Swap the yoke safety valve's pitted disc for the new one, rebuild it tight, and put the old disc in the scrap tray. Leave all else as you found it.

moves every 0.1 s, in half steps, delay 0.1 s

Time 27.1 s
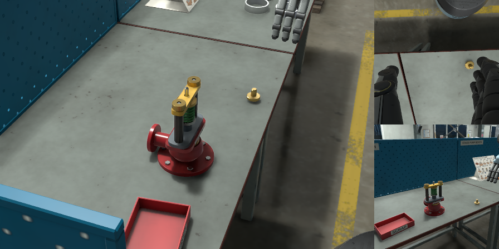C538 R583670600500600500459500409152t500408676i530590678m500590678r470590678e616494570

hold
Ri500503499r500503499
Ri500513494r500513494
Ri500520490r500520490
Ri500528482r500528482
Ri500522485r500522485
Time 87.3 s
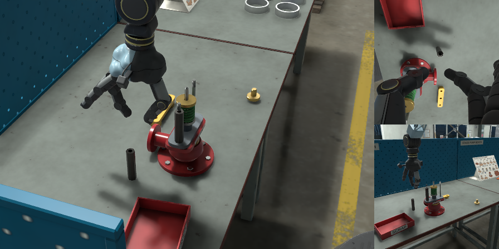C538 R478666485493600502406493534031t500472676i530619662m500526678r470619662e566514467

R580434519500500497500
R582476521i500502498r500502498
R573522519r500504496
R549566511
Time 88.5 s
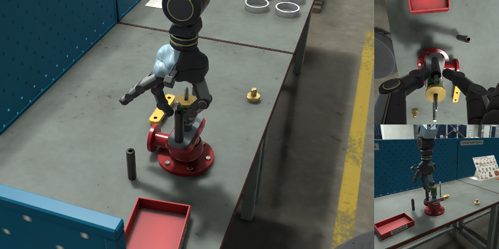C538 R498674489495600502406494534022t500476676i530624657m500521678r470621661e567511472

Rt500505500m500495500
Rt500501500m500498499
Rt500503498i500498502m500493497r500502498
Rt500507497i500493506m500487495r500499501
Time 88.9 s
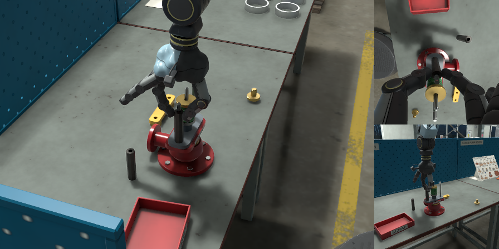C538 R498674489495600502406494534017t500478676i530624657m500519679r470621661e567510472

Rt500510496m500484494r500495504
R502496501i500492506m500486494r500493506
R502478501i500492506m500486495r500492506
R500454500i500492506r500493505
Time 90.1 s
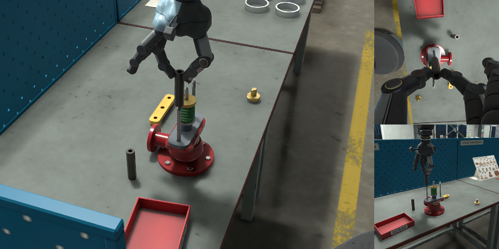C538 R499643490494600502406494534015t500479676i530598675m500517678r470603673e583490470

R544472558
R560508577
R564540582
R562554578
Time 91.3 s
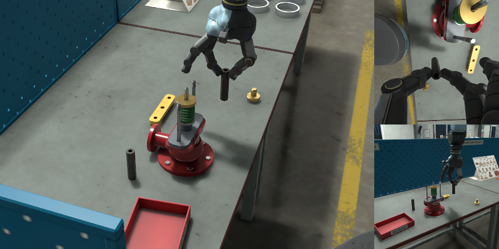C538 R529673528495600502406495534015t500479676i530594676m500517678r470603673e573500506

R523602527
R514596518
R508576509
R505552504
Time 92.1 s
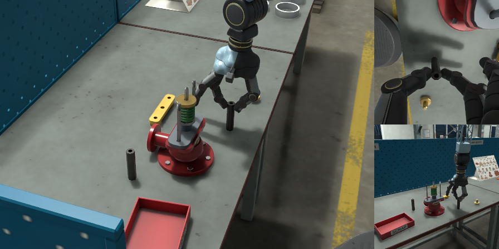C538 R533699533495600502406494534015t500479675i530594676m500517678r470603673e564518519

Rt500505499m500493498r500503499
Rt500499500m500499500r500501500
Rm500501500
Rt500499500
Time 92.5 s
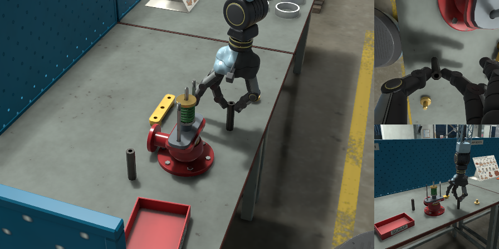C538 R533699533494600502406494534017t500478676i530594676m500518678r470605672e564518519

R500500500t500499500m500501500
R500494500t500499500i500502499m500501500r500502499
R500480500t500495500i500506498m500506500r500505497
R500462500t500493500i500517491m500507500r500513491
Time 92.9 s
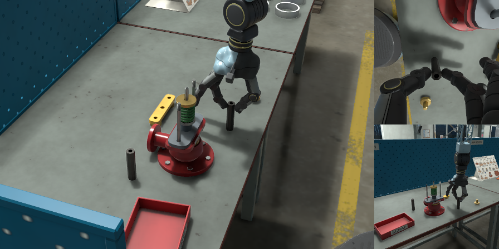C538 R533699533495600502406494534020t500477676i530595676m500520678r470603674e564517519

R501434498t500495500i500520489r500509494
R498414496t500502500i500524483m500498500r500518486
R490402487i500516488m500495499r500514488
R480402480t500508498i500505496m500487496r500508493
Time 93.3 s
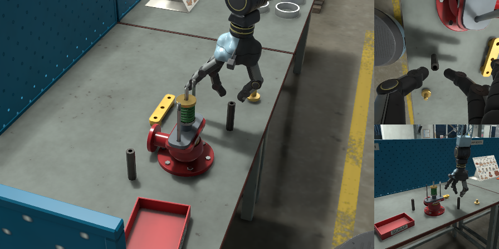C538 R533685533494600502406494534028t500473676i530618662m500524678r470617664e571504513

R468408466t500501500i500504497m500499500r500505495e535442419
R458416456t500502500m500498500r500505496
R444432444502500501500t500500501m500505502
R436446438r500503497
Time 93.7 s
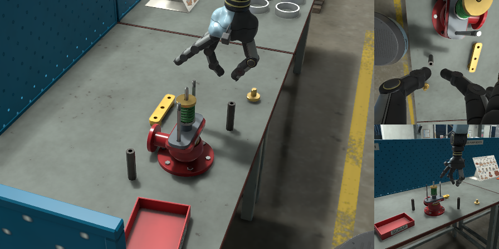C538 R526666525494600502406494534019t500476675i530625657m500519677r470620661e578493497

R432468430m500502501r500504496
R427484427502500501500
R429506425
R433520433
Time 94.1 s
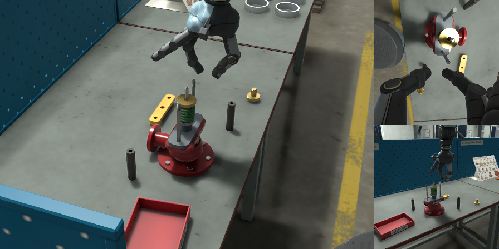C538 R512660511493600503406493534021t500477676i530625657m500521678r470620661e576496483

R451532452
R473536473t500502500m500498500r500504496
R491526488t500505500m500495500
R497512498m500495500
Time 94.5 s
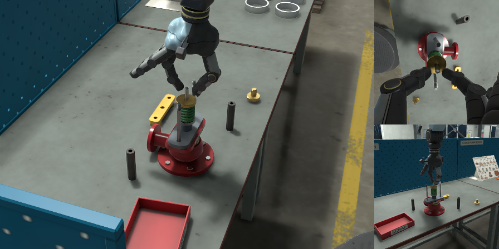C538 R503667502494600503406493534020t500477676i530625657m500520678r470620661e571503478

R500504500t500505500m500494500
Rt500505500m500494500
Rt500505500m500494500
R502498501499500502500t500505500m500494500
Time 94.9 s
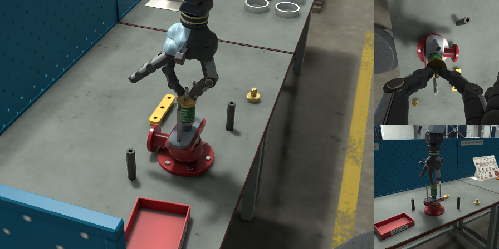C538 R503668502493600503406493534008t500483676i530625657m500514679r470620661e571504478

Rt500502499m500495498
Rt500507496i500497503m500486493r500502499
Rt500513494i500493506m500478489r500498502
R500500500t500515493i500491508m500478488r500494505
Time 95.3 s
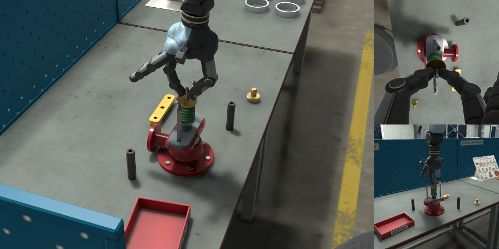C538 R503668502492600502406492534005t500484676i530624658m500512678r470620661e571503479

R500496500i500492507m500478489r500492506
R502480501i500492506r500491506
R499462502i500492506r500494505
R492448504i500494504r500492505
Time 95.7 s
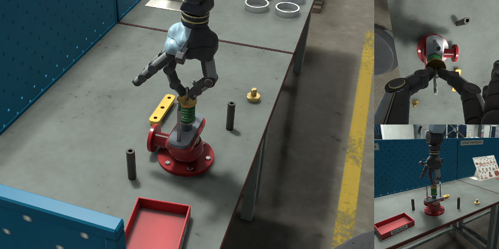C538 R503666502493600502406492534003t500485675i530613667m500511678r470611668e572501479

R482448507i500495504m500479490r500492505
R458472516e495508494
R431500526r500495503e469538502
R412528535
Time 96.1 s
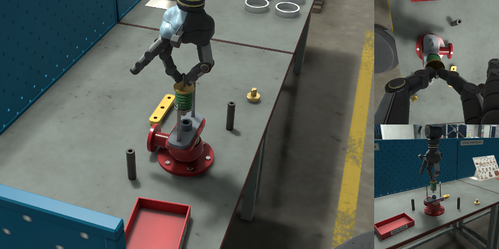C538 R497658504492600502406492534003t500485675i530607671m500511678r470603673e572502478

R404544539
R409556539
R412562535
R416570533
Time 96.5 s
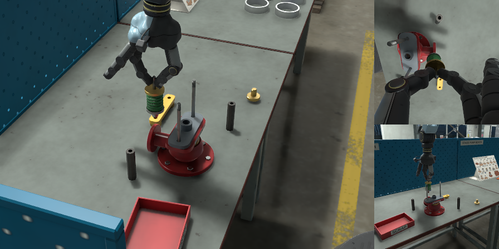C538 R478669512494600502406493534003t500485675i530605672m500511678r470601674e560521484

R423576530500500503500
R439580525
R458578516
R477562508
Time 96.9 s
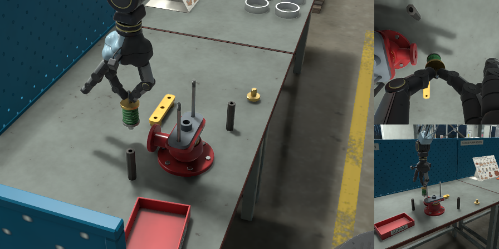C538 R464685517494600502406493534003t500485675i530605672m500511678r470601674e551542489

R490544503
R499524502
R502512501
hold
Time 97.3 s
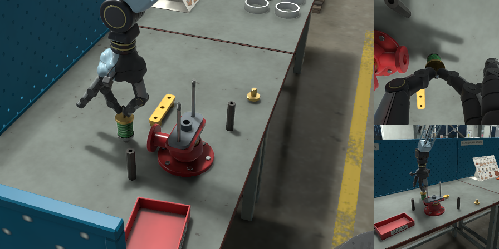C538 R462693518493600503406492534002t500485675i530605672m500511678r470601674e550547490

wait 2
R501504498t500507497i500502499m500489495
Rt500499500i500501500m500499500
Rm500501500
R502502501t500499500
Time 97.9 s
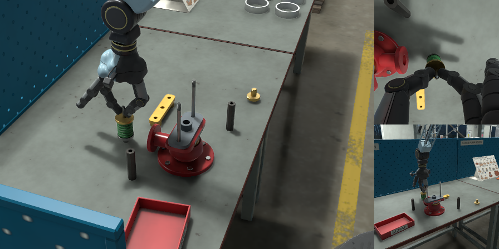C538 R462694518492600503406492534005t500484675i530605672m500512678r470601674e550547490

Rt500499500m500501500
R500496500t500499500i500501499m500501500r500502499
R500482500t500495500i500503498m500505500r500503498
R506464499t500497500i500508495m500503500r500508495e508472486
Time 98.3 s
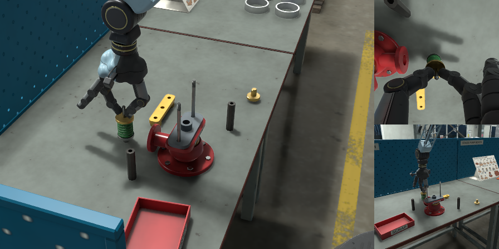C538 R462693518492600503406492534009t500482675i530603673m500514678r470602673e550546490

R522440494t500495500i500507495m500505500r500510493e516442482
R542428484t500493500i500513491m500507500r500514490
R559430477500500497500t500490501i500509494m500510500r500514490
R576446471t500488501i500516488m500512500r500512491
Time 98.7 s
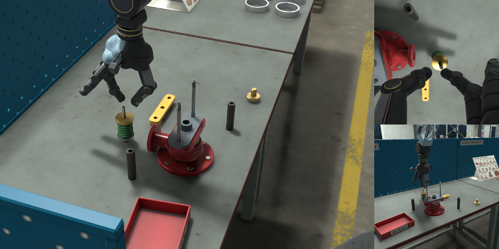C538 R469680515492600502406492534023t500475676i530612667m500522678r470616664e555531486

R588464465t500491500i500510492r500507494
R593478462498500496500t500495500i500507494r500503497
R596494464499500494500i500504496r500503497
R591506465r500503497
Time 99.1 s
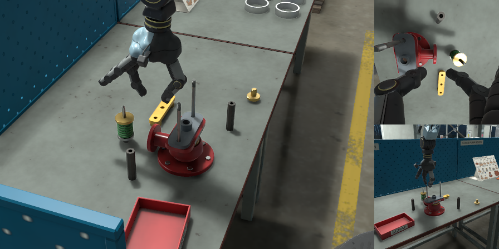C538 R488674508494600502406493534040t500467676i530621660m500530678r470620661e562516482

R585524466499498494500i500504496
R573536472i500503497
R546552484i500503497r500503497
R520560493r500503497e481536499
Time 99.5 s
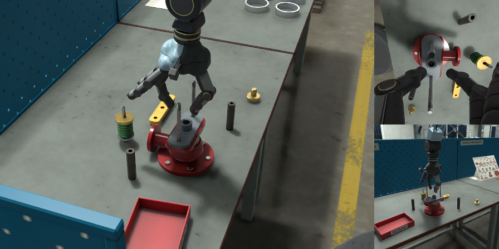C538 R502681502495600502406495533040t500467676i530619662m500531678r470619662e564514481

R504556498i500503497r500503497
R500542500t500502500i500506494m500498500r500507494
R500522500t500505500m500495500
R503510500r500507494
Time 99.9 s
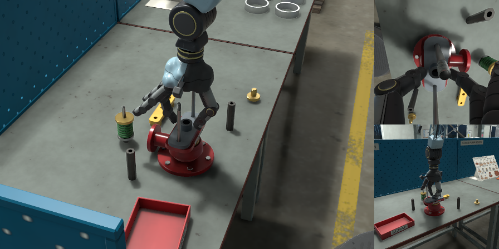C538 R503690502496600502406496533037t500469676i530618662m500529678r470622660e560520481

R501504498t500505500m500495500
Rt500505500m500495500
Rt500505500m500495500
Rt500505500m500495500
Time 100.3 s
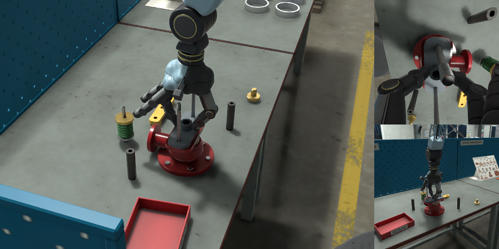C538 R503691502496600501406496533026t500474676i530619662m500524678r470625657e560521481

Rt500501499m500498499
Rt500507497i500504497m500487495r500498502
Rt500514494i500501500m500477490r500494505
Rt500520492i500496503m500470486r500491508
R500496500i500491507m500471487r500491507
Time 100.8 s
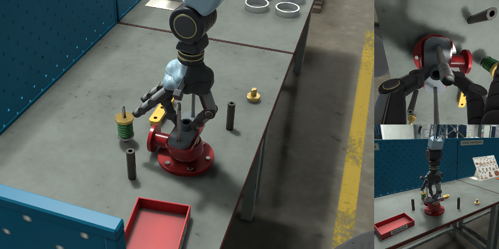C538 R503691502496600501406496533022t500476675i530620661m500521678r470621660e560521481

R500476500i500491506r500492506
R500454500i500495503r500492506
R502430501i500498501r500492505
R502418501r500492505
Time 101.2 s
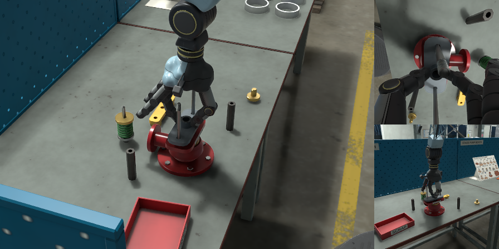C538 R503686502496600501406496533022t500476675i530605672m500521677r470612668e563515481

R499414502
R500414500r500494503
R500416500
R502416501i500505497r500495503
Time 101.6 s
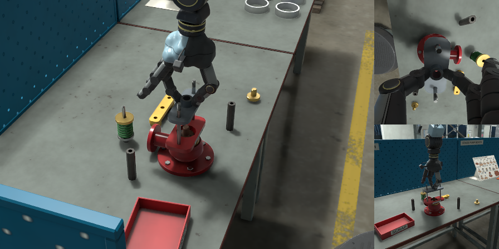C538 R503669502496600501406496533022t500476675i530603673m500521677r470603672e571503479

R502418504r500494503e537454487
R502424511e533460492
R505442541
R509462576
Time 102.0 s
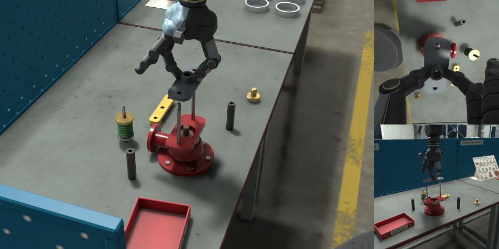C538 R503653503496600501406496533022t500476675i530608671m500521677r470597676e578495479

R510488604r500498501
R510508612
R511524610
R510530607
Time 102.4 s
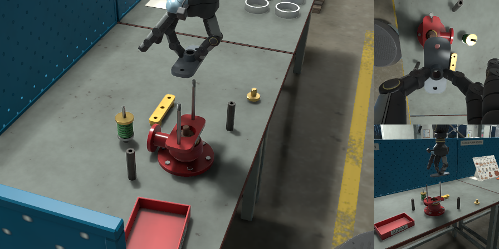C538 R505652524496600501406496533022t500476675i530608670m500521677r470596676e576496492

R513536604
R513542604e476536567
R511546603
R511550600
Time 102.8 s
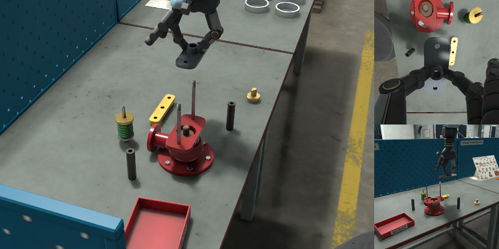C538 R507661545496600501406496533022t500476675i530608670m500521677r470595676e571503507

R510552597
R511558593
R511562590
R510568587
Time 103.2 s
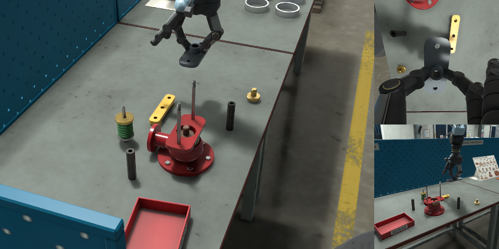C538 R509673565497600501406496533022t500476675i530608670m500521677r470595676e567513522

R510572584502502501500
R507576578
R507584568
R507590558e485582554
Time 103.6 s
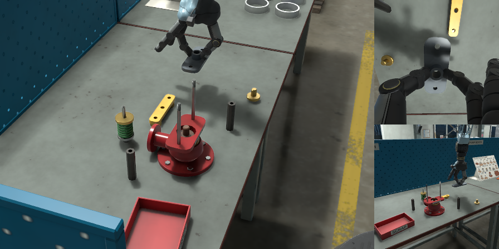C538 R511689582497600501406496534022t500476675i530608670m500521677r470595676e564528536

R507592545e483584543
R503588530
R502570514
R501548506
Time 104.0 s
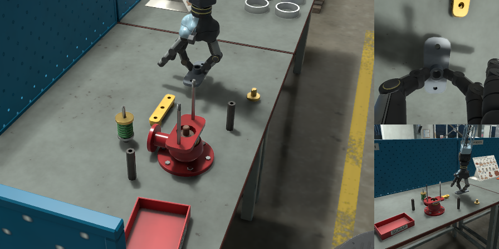C538 R512708590497600501406496534022t500476675i530608670m500521677r470595676e561545544

R500524500
R500510497
R500502497
hold
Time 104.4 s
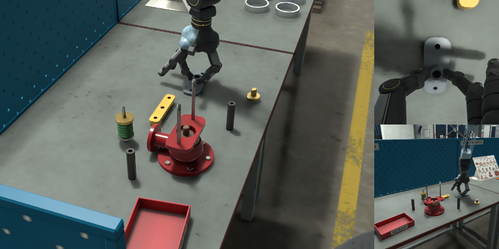C538 R512713591496600502406496534022t500476675i530608670m500521677r470595676e561548544

hold
R501502498t500509497m500485495
Rt500499500m500499500
Rm500501500
Rt500499500
R500500500t500499500
R500496500t500498500m500500499
R500482497t500495500i500501499m500505500r500502499
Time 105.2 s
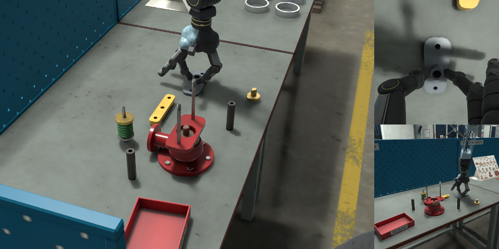C538 R512713590496600502406496534026t500474675i530608670m500524678r470595676e561547544

R500462490t500498501i500515488m500501500r500529481
R499436474i500517487
R498418456t500505499i500515488m500492498r500521486
R493410442t500501500i500509492m500499500r500509492
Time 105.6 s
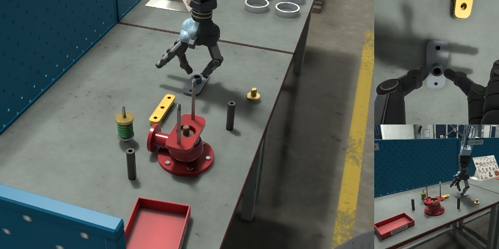C538 R511702586496600502406495534029t500472676i530621660m500524678r470621660e562536540

R493412435t500502500m500498500r500503497
R492418430m500503501
R492420427t500500501
R493422425e512436430
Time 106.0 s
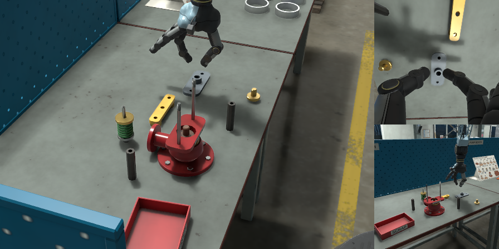C538 R510684571495600502406495534027t500474676i530624657m500524678r470624657e565520527

R493424422e515438426
R492428420e518442429
R491430418e520446430
R491434414e522450429
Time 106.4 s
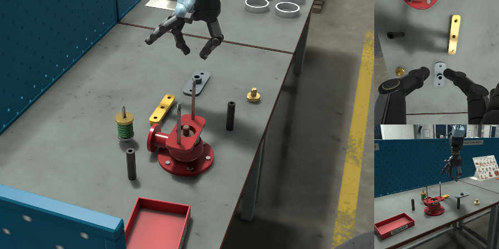C538 R508669555496600502406495534028t500473676i530624657m500524678r470624657e568508513

R491438411e522454429
R492446407e522460429
R490452406e520466430
R489462400e517474430
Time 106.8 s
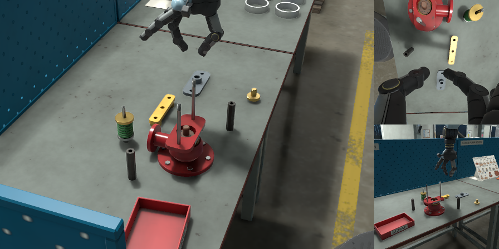C538 R506658536496600502406495534028t500473676i530624657m500524678r470624657e573499498

R489474397e514482433
R490500396e505498436
R491524401498498499500e494514441
R491554414
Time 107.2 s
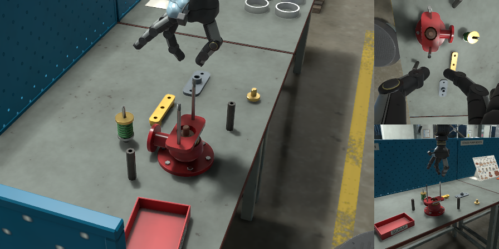C538 R504656515496600502406496534028t500473676i530624657m500524678r470624657e575498485

R492576430
R494592451
R495600466
R497604480
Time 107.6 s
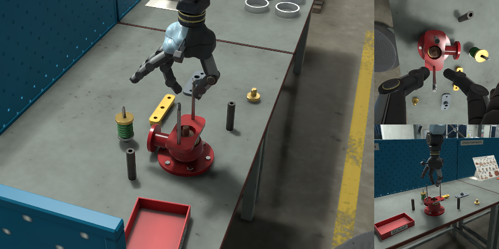C538 R503674504497600502406497533028t500473676i530624657m500524678r470624657e567509480

R500600487
R502582494
R501560498t500503499m500499500
R499534502t500506499m500496500
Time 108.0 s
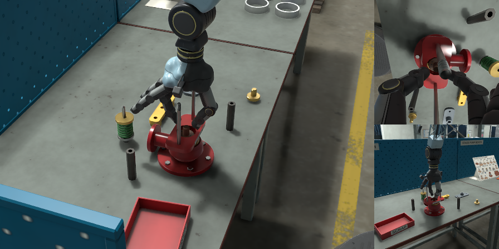C538 R503692502497600502406496533027t500474676i530624657m500524678r470624657e560522481

R500514500t500506500
R500502500m500496500
Rt500499500m500496500
Rm500496500
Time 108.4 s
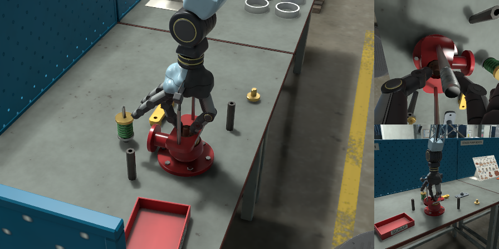C538 R503693502497600501406496533018t500479676i530624657m500520678r470624657e559523482

Rt500498500m500496500
Rm500496500
Rm500501500
Rt500502500i500499501m500496499r500499501
Rt500504499i500494505m500493497r500494505
Ri500493506r500493506
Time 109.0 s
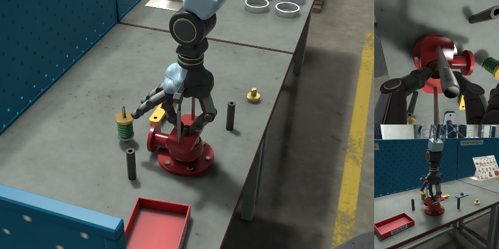C538 R503693502496600501406496533016t500478675i530624657m500517678r470624657e559523482

Rt500504499i500492506r500492506
R500496500t500504499i500492506m500493498r500492506
R502478501t500504499i500492506m500492497r500492506
R500456500t500505499i500492505m500490497r500492505
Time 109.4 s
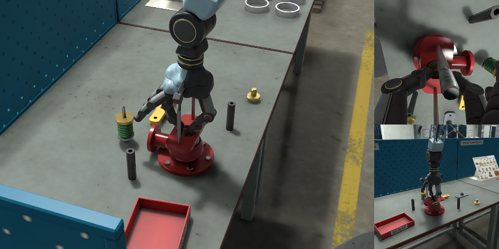C538 R503693502496600501406496533013t500479675i530615665m500515677r470615665e559522482

R500428500i500492505m500493498r500492505e529448484
R502410501t500504499i500493504m500495499r500493504e537436480
R502398504t500498502i500516488m500506504r500516488
R504430505t500500502i500518487m500503504r500518487
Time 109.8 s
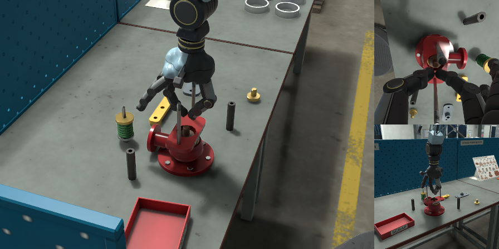C538 R503678502496600501406496533000t500484674i530606670m500506675r470606670e567509479

Rt500501502m500501503
Rt500504501m500496501
R498500499500500500500t500502500m500503500
Rt500497500m500508500
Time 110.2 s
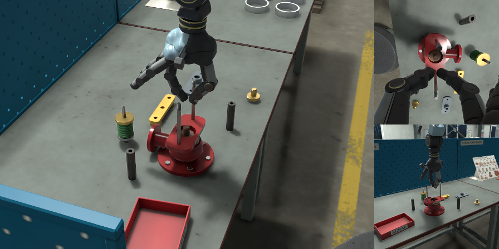C538 R503672503496600501406496533000t500485676i530624657m500508678r470624657e568507479

R502498501t500492500m500512500
Rt500489500m500512500
Rm500509500
hold
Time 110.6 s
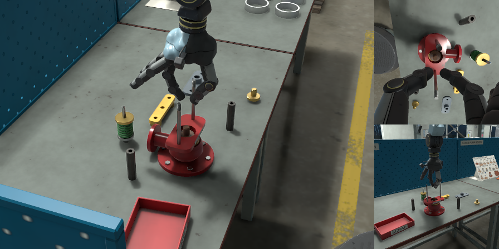C538 R503672503496600501406496533019t500478676i530624657m500520678r470624657e568507479

hold
hold
hold
R500514500
